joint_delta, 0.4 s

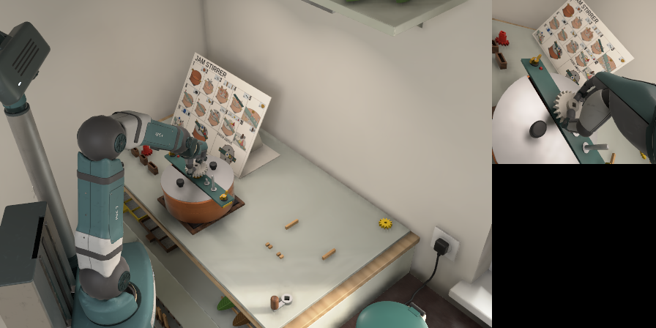R joints -59 12 120 10 5, 307 449 158, -3 5 -100, 57 82 2, 11, tips 17 29 106, 18 64 108, 6 45 63. Torso joints 625. Base. Camera 299 -886 1270, 9 76 -64, 99 -15 -4

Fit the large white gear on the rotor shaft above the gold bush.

R497520510467466489t500505498i501492496m500500500
